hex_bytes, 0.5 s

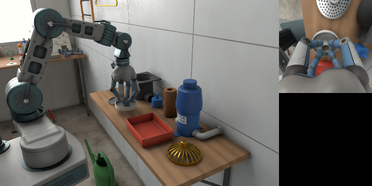R -81 412 947, 1 100 0, 98 -1 -22, 27, tips 0 -23 157, 24 0 157, 0 24 157, -23 0 157. Base. Camera 484, -2 38 93, 100 4 0

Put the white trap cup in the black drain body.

9E485139C7FC7FF85EEBA800800800800800800800800800800800800800800800
